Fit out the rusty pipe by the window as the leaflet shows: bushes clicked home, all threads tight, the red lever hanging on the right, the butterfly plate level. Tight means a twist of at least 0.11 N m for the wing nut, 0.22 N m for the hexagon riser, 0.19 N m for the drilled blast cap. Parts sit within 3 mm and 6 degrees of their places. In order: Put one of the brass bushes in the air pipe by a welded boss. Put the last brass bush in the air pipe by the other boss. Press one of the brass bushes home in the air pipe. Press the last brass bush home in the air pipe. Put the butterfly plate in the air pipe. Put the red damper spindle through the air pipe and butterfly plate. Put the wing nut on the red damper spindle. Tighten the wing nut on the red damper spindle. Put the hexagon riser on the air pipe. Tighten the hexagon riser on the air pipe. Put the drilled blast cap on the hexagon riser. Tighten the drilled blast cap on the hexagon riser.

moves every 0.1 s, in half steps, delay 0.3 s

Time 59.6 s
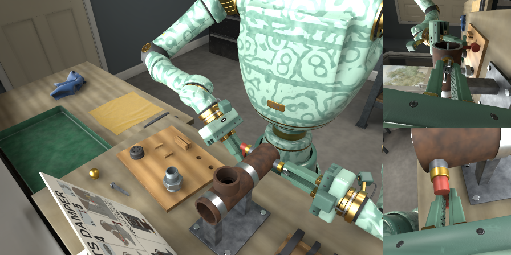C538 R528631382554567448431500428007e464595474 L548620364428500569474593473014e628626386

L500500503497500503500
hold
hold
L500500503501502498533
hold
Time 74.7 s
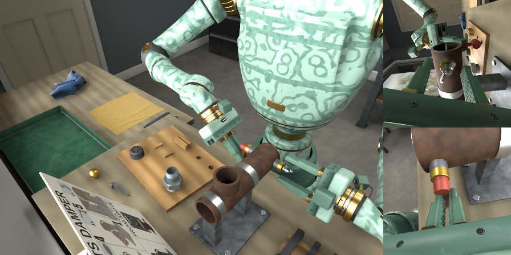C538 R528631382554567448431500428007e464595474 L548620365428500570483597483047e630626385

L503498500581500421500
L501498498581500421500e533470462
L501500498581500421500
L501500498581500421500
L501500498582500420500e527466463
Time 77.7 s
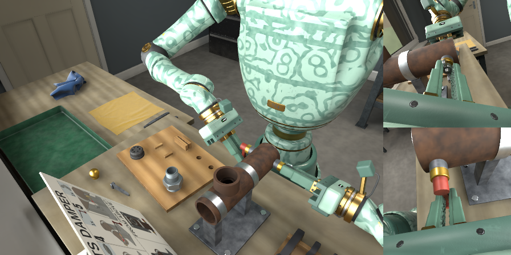C538 R528631382553567448431498428008e464595474 L548620365428499569559552562013e643618373

L502500501496500502533
hold
hold
L500498500
R503502500500500500517
hold
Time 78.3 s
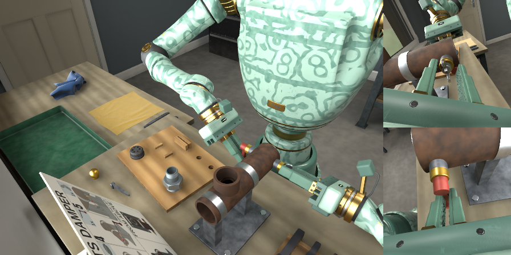C538 R528631382554567448431499428008e464595474 L548620365428500569558554561046e643618373

hold
hold
hold
hold
R492490507 L508500493
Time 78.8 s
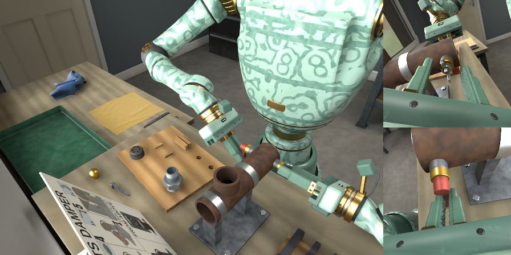C538 R528631382554567448431500428010e464595474 L548620365428500569558555560047e642618373

R479474519 L522498479
R458466523505500507500 L536492468503500500500
R436474516512498514500 L540482466507502498500
R410492497526498528538 L539470467508504499500
R385510480543502542500 L535456469e510488488
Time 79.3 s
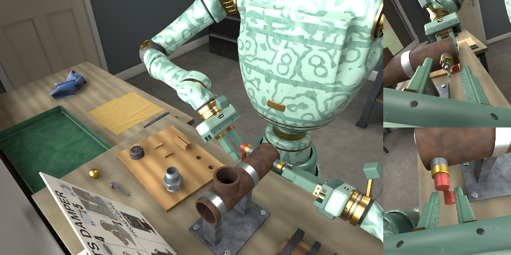C538 R526628384553567449431500428024e463593475 L551620362428500569558555560047e644617372

R373516470554506551500 L530454473499500502500e496504505
R371510469557510553500 L523462478493498502500e497504503
R383502473552514550500 L513476487493498502500
R402500478541514541500 L505490494
R433506485527510530500
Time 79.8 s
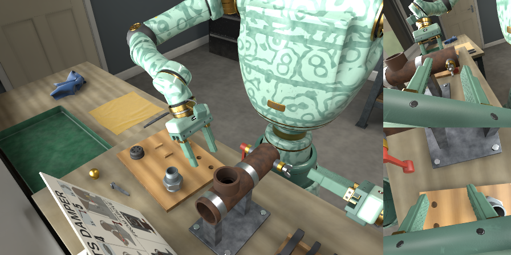C538 R499628381527593475429501429062e457577465 L560611354429498570559553561047e647613369

R465518492515504517500
R486522499
hold
hold
hold
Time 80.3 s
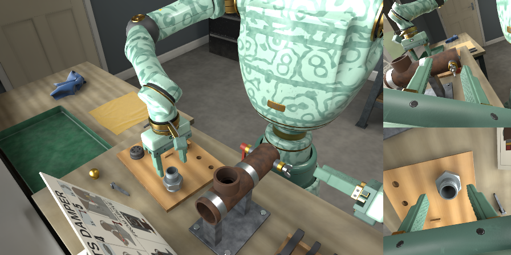C538 R480631377501600500424501435062e463565447 L561609352428499570558555560047e648613368

hold
R500522500500502500500
R500542500
R502548501500502500500
R502540501
R499534502
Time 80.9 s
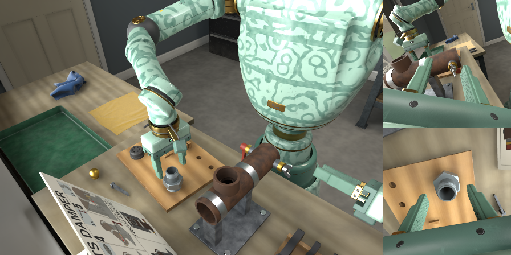C538 R480633377500600500423500436062e463567447 L561609352428499570558555560047e648613368

R499528502
R500518500
R502508501499500502460
R502502501499500502460
R502500501500500500460
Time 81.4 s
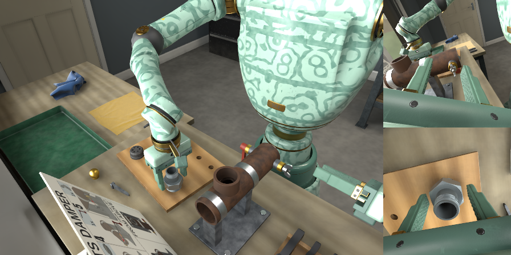C538 R480644377501600500423501436062e465573446 L561609352428499570558555560047e648613368

R500500500500500500490
R500496500500500500490 L500498500
R500476500500500500490
R504452498500498500500
R516424490497488500500
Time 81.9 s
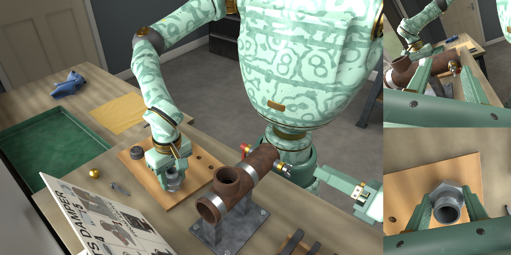C538 R480645378500600500423500436048e465574446 L561609352428499570558555560047e648613368

R529402480496476499500
R538392472497466497500
R544392464498458496500
R551398459501448496500
R556402453504440495500
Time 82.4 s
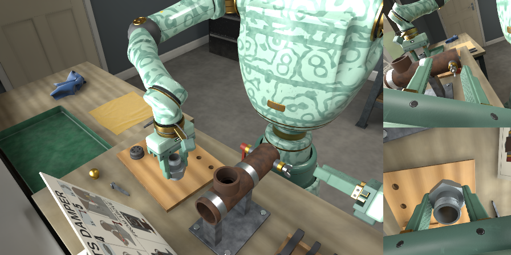C538 R485625374501600498433499426048e464564444 L561608352428499570558555560047e648613368

R563410448505430494500
R565418442505426494500
R566434437501428498500
R564452436496434505500
R556476443491448508500
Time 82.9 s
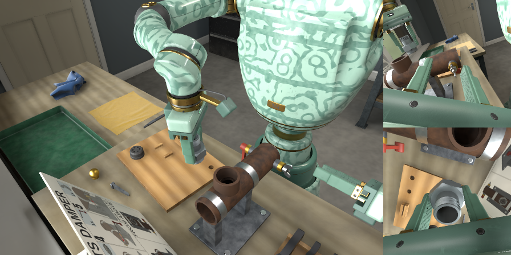C538 R498603362506600503478504403048e473554432 L561609352428499570558555560047e648613368

R545494454490462510500
R525512472491478508500
R509522489495490503500
R500516497
hold
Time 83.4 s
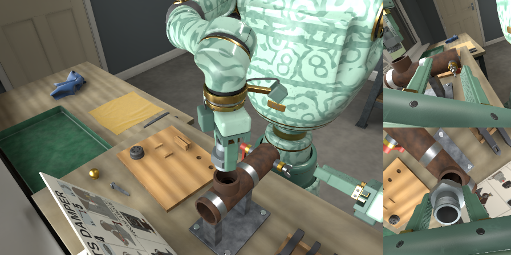C538 R513596347500600501527501404048e496550416 L561609352428499570558555560047e648613368

R500498500
hold
R499500502
R499510502499502502500
R500520500
R500522500500502500500
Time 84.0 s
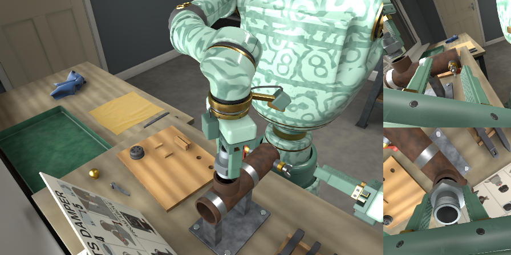C538 R513599347500600500528500404048e496552416 L561609352428499570558555560047e648613368

R500520500
R500510503
R500502500497508500500
R500502500500546500500
R500502500500588500500
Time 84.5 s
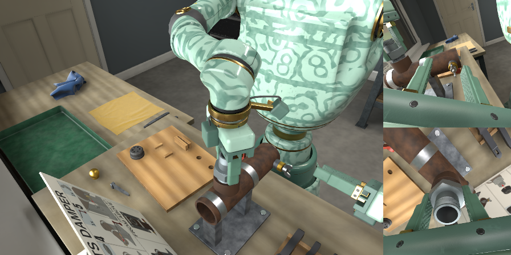C538 R513603347500600501527501404048e496555417 L561608352428499570558555560047e648612368

R500502500500610500500
R500502500500614500500
R500502500500614500500e497478503
R500502500500614500500
R500502500500614500500
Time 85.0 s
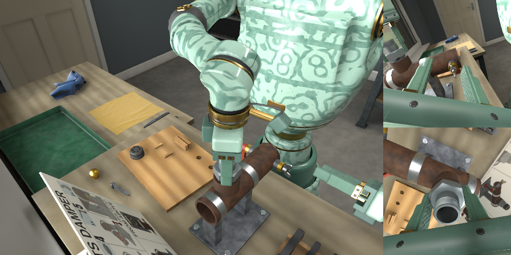C538 R513603347500600500475500403048e496553417 L561609352428499570558555560047e648613368

R499502502500614500500
R499502502500614500500
R499502502500614500500
R499502502500614500500e504480498
R499502502500614500500
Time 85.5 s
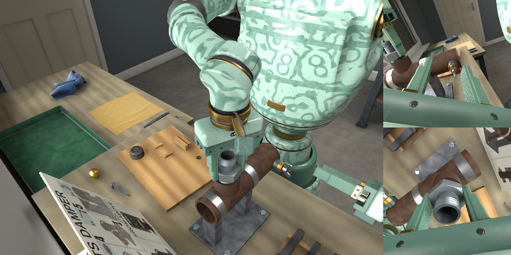C538 R513603347500600500404500472048e496548417 L561609352428499570558555560047e648612368

R499502502500614500500
R500502503500614500500
R500502503500614500500
R500502503500614500500
R500502503500614500500
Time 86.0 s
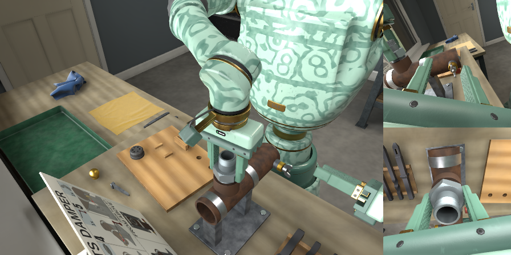C538 R512603347500600500435500576048e497542417 L561609352428499570558555560047e648613368

R500502503500606500500
R500502503500568500500
hold
hold
hold
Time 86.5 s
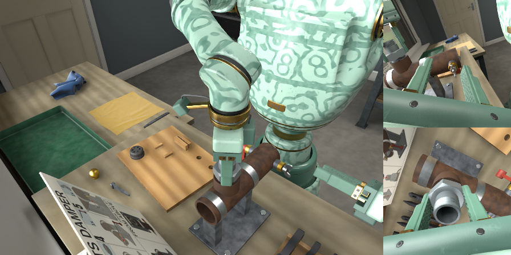C538 R512603347500600500527500596048e499538417 L561609352428499570558555560047e648613368

R500502503500500500518
hold
hold
hold
R500500500500474500500
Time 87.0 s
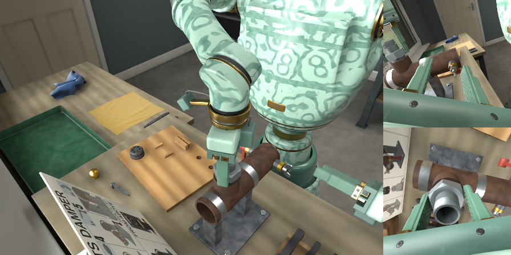C538 R513603347500600500532500595065e499538417 L561609352428499570558555560047e648613368

R501502498500428500500
R501502498500396500500
R501500498500386500500
R500498500500386500500
R502498501500386500500
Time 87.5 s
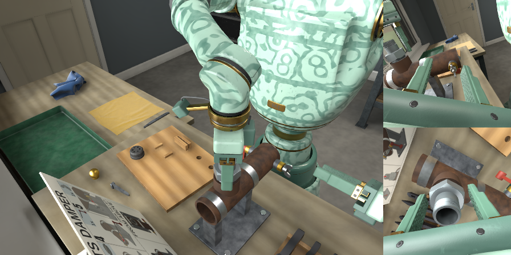C538 R513604347500600500499500600066e498539417 L561608352428499570558555560047e648613368

R502500501500386500500e495516503
R500500500500384500500
R500498500500384500500
R500500500500386500500
R500498500499386502500
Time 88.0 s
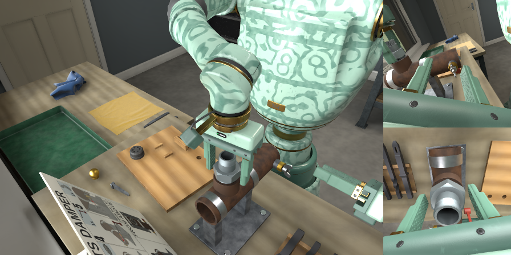C538 R513604346500600500413500550066e496545417 L561608352428499570558555560047e648613368

R500498503499386502500
R500500503500386500500
R500500500500384500500e503512497
R503500500500384500500
R500498500499386502500
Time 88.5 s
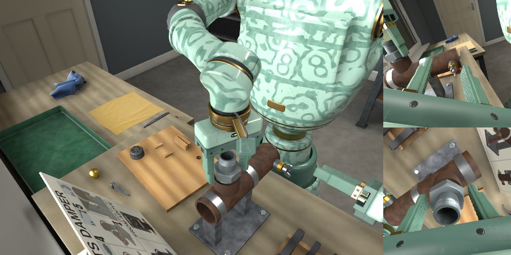C538 R512604347500600500414500450066e495551417 L561609352428499570558555560047e648612368

R500498500499386502500
R500498500499386502500
R502500501499386502500
R502500501500384500500
R500498500500384500500
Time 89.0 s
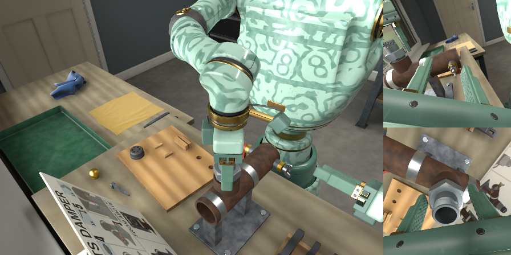C538 R513604346500600500501500400066e496555416 L561608352428499570558555560047e648613368

R500498500499386502500
R500500500499386502500
R500500503499386502500
R502498501499398502500e502506501
R499498502499420502500
